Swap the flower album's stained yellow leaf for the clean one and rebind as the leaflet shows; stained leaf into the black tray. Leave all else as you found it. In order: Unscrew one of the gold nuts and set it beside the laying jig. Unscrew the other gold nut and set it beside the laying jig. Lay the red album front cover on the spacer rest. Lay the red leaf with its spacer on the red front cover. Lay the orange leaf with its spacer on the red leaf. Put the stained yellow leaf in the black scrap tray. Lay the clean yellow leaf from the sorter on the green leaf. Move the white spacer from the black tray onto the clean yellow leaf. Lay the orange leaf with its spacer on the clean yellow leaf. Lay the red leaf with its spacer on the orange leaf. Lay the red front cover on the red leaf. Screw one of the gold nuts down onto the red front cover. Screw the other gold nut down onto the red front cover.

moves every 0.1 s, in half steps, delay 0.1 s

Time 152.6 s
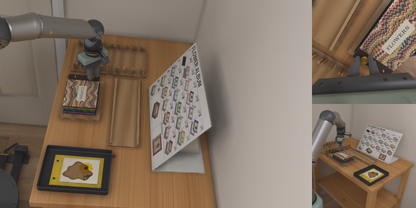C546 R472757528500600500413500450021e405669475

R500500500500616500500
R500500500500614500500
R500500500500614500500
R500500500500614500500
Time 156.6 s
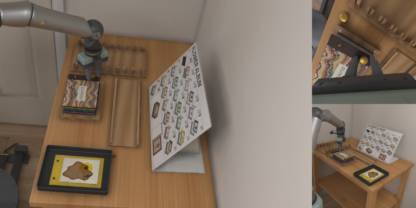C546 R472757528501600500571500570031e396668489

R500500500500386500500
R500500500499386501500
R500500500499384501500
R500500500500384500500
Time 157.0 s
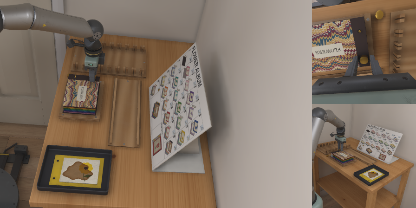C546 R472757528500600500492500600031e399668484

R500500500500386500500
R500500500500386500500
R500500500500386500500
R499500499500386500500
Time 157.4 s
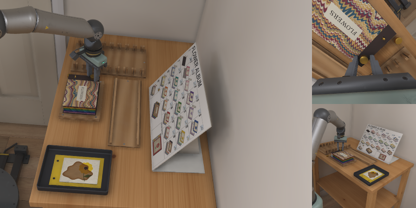C546 R472757528500600500418500558031e402668480

R499500501500386500500
R500500500500386500500
R500500500500384500500
R500502500500384500500
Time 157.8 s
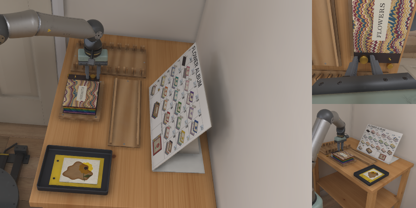C546 R472757528500600500403500475031e405669475

R500500500500386500500
R500500500500386500500
R500500500500386500500
R500500500500386500500
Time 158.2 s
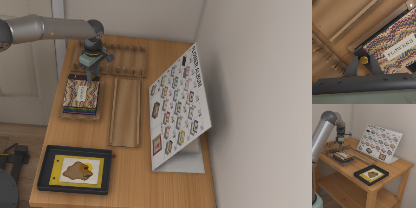C546 R472757528500600500457500410031e408671471

R500500500500384500500
R500500500500386500500
R500500500500394500500
R500500500500434500500
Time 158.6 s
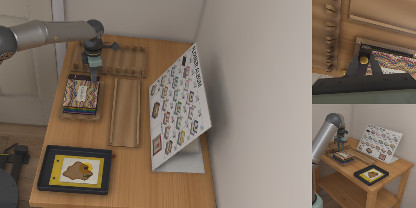C546 R472757528500600500551500414031e413674464

R500500500500478500500
hold
hold
R500500500500500500469
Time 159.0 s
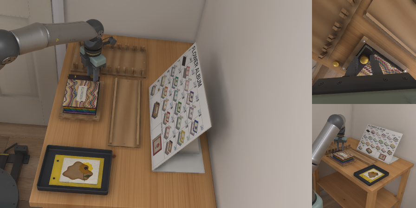C546 R472757528500600500567500425031e414675463

hold
hold
hold
R500500500500508500500
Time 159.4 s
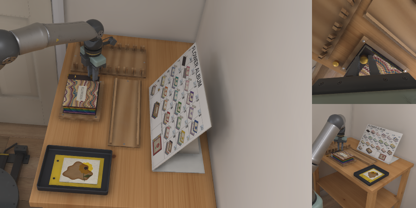C546 R472757528500600500567500425021e414675463

R500500500500548500500
R500500500500592500500
R500502500500612500500
R500502500500614500500
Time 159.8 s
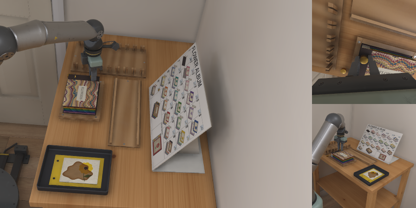C546 R472757528500600500526500403021e412673466

R500502500500614500500
R500500500500614500500
R500502500500614500500
R500502500500614500500
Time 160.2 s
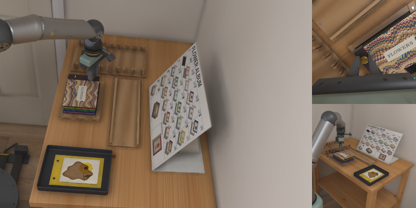C546 R472757529500600500443500418021e408671471

R500502500500616500500
R500500500500616500500
R500502500500614500500
R500502500500614500500
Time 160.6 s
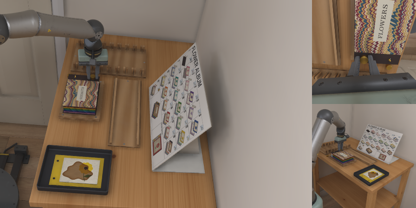C546 R472757529500600500400500492021e404669476

R500502500500614500500
R500500500500614500500
R500502500500614500500
R500502500500614500500
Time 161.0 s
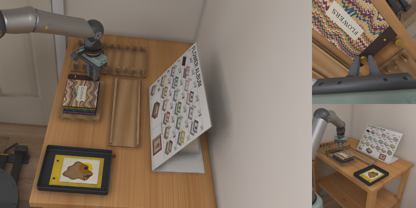C546 R472757528500600500430500571021e401668481

R500502500500616500500
R500502500500616500500
R500502500500614500500
R500502500500614500500
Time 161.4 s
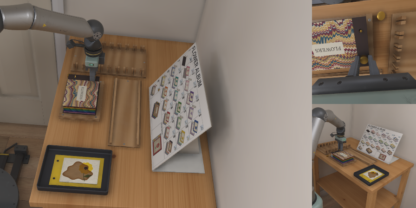C546 R472757528500600500510500600021e399668485

R500502500500614500500
R500502500500614500500
R500502500500614500500
R500502500500614500500
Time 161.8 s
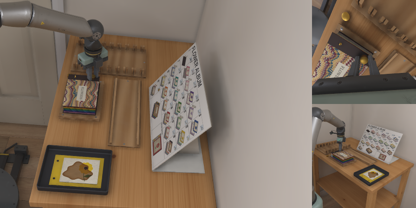C546 R472757528500600500588500548021e396668491

R500502500500614500500
R500502500500616500500
R500502500500616500500
R500502500500614500500
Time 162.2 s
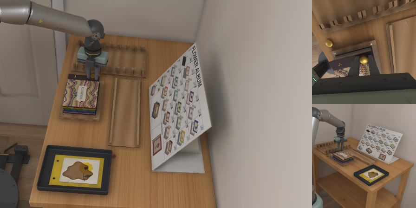C546 R472757528500600500593500463021e393669495

R500502500500614500500
R500502500500608500500
R500502500500566500500
R500502500500522500500
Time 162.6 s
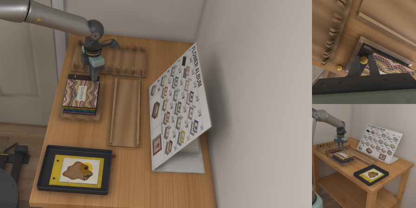C546 R472757528500600500548500412021e392670499

hold
hold
R500502500500500500510
hold
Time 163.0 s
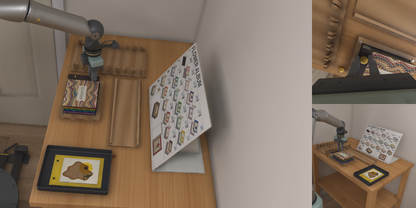C546 R472757528500600500544500410031e391670500

hold
hold
R500498500500472500500
R500498500500426500500
R501500501500396500500
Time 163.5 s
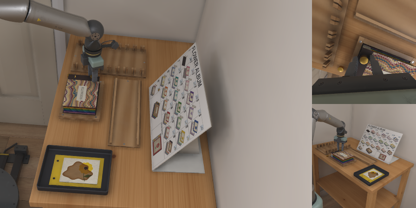C546 R472757528500600500551500414031e392670499

R503500500500386500500
R500500500500386500500
R499500499500386500500
R500500500500386500500
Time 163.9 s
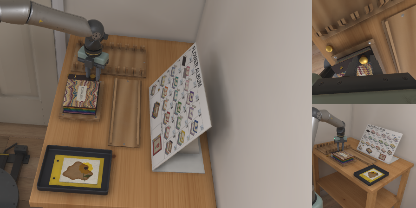C546 R472757528500600499598500480031e394669494

R500500500501386501500
R500500500500386500500
R500500500500386500500
R500500500500386500500
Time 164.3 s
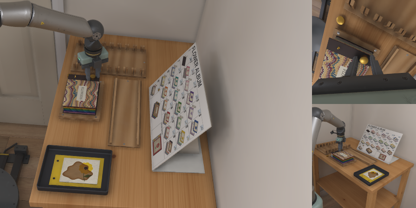C546 R472757528500600500571500570031e397668488

R501500499500386500500
R500500500500386500500
R500500500500386500500
R500500500500384500500
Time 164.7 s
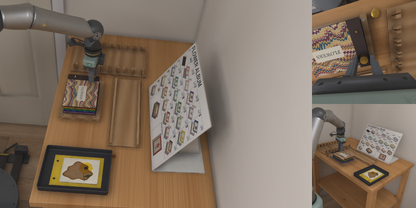C546 R472757528500600500492500600031e399668484

R500500500500384500500
R500500500500386500500
R500500500500386500500
R500500500500386500500
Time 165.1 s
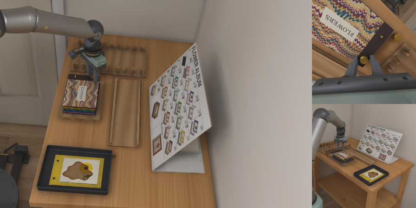C546 R472757528500600500418500558031e402668479

R500500500499386499500
R500500500499386499500
R500502500500386500500
R500502500500386500500
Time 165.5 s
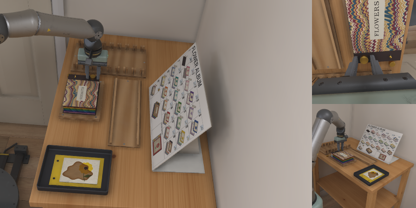C546 R472757529500600500403500475031e405669475

R500500500500384500500
R500498500500386500500
R500500500500386500500
R500500500500386500500
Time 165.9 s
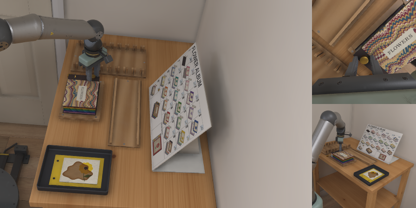C546 R472757528500600500447500415031e408671471

R500500500500386500500
R500500500500386500500
R500500500500386500500
R500500500500410500500
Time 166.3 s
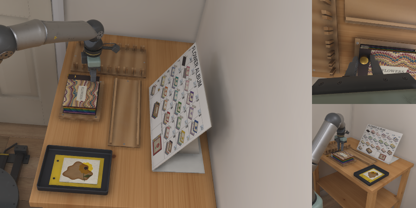C546 R472757529500600500531500405031e412673466

R500500500500458500500
R500500500500490500500
hold
hold
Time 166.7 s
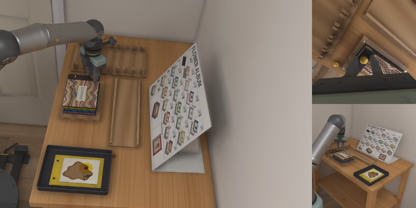C546 R472757528500600500567500426031e414675463

R500500500500500500469
hold
hold
hold
R500500500500528500500
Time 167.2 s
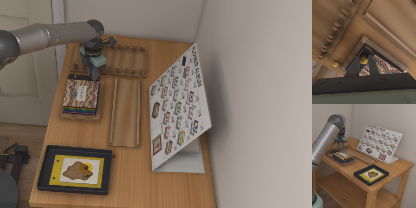C546 R472757528500600500567500426021e414675463

R500502500500576500500
R500502500500606500500
R500502500500616500500
R499502501500618500500
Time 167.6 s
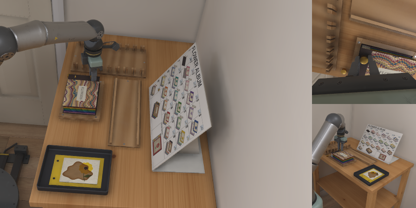C546 R472757528500600500524500403021e412673466

R499502501500618500500
R499502501500618500500
R499502501500618500500
R499502501500618500500
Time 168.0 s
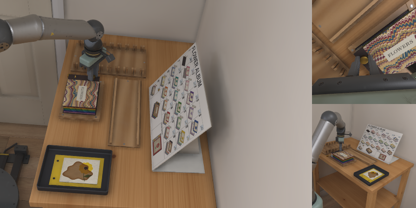C546 R472757528500600500439500421021e407670472

R499502501500618500500
R499502501500616500500
R499502501500616500500
R500502500500600500500
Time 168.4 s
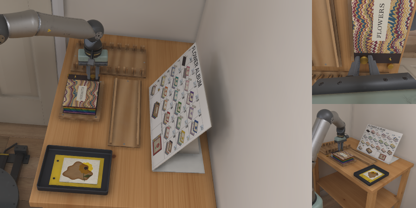C546 R472757528500600500400500509021e403669478

R500502500500570500500
R500500500500546500500
R500500500500538500500
R500500500500538500500
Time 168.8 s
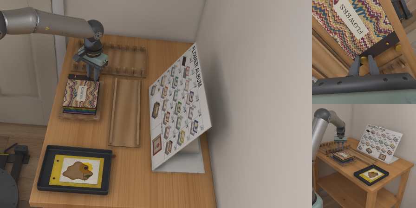C546 R472757528500600500415500553021e402668480

R500500500500540500500
R500502500500556500500
R500502500500588500500
R500502500500610500500
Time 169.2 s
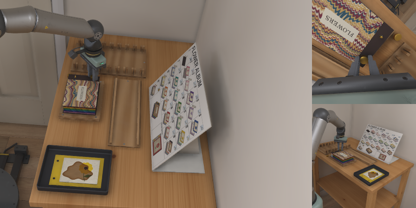C546 R472757528500600500446500584021e400668483

R500502500500616500500
R500502500500600500500
R500502500500568500500
R500500500500546500500
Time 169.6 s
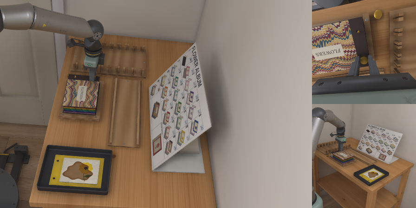C546 R472757528500600500521500598021e398668486

R500500500500540500500
R500500500500540500500
R500500500500538500500
R500502500500556500500
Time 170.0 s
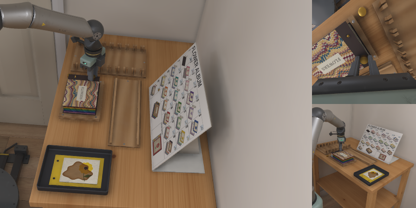C546 R472757528500600500550500587021e397668488

R500502500500588500500
R500502500500610500500
R500502500500616500500
R500502500500604500500
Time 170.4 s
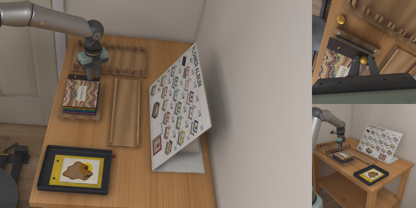C546 R472757528500600500589500545021e396668491

R500502500500582500500
R500502500500558500500
R500502500500536500500
R500500500500526500500
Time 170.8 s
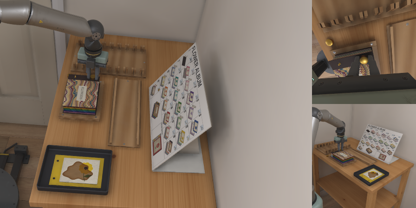C546 R472757528500600500598500481021e394669494

R500500500500522500500
R500500500500520500500
R500500500500520500500
R500500500500522500500
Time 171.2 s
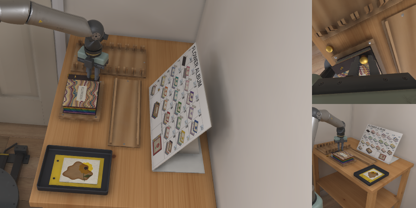C546 R472757528500600500594500467021e394669495

R500500500500522500500
R500500500500520500500
R500500500500520500500
R500500500500520500500
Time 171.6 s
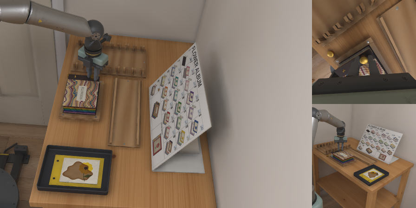C546 R472757528500600500588500452021e393669496

R500500500500520500500
R500500500500522500500
R500500500500522500500
R500500500500496500500
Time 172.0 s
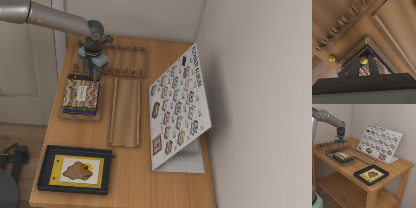C546 R472757528500600500580500440021e393669497

hold
hold
hold
hold
R500500500500528500500
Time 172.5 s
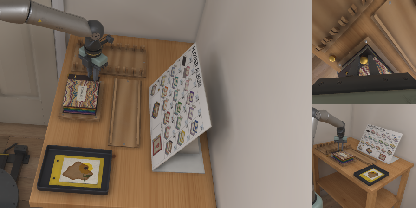C546 R472757528500600500580500441021e393669497

R500500500500554500500
R500500500500542500500
hold
R500500500500504500500
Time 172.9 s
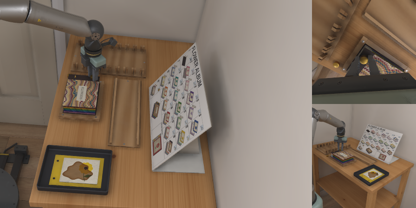C546 R472757528500600500562500422021e392669498

hold
R500500500500502500510
hold
hold
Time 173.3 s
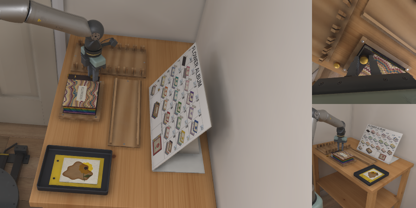C546 R472757528500600500562500421031e392669498

hold
R500498500500498500500
R499482501500492500500
R494468503500480500500
R489472506500448500500
